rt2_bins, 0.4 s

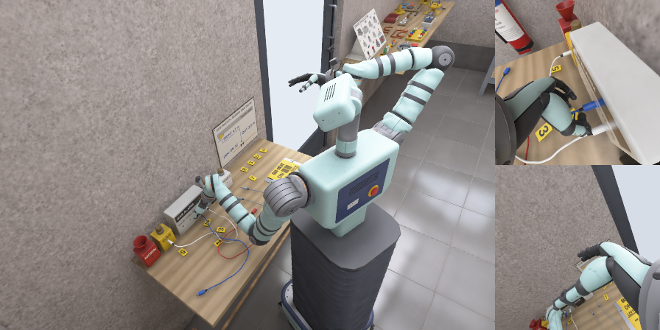R 309 -52 591, 23 95 -23, 95 -27 -16, 81, tips 13 -10 103, 18 89 104, 3 90 105. L 445 411 78, 51 -8 -85, 43 -84 33, 18, tips 13 -19 90, 14 -63 91, 6 -37 57. Base. Camera -519 622 1186, 66 -33 -67, -54 -83 -11

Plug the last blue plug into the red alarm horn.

0 128 127 128 128 128 128 0 128 128 128 128 128 128 128 128 128 62 141 149 142 137 180 200 129 128 128 128 129 128 128 129 130 128 128 128
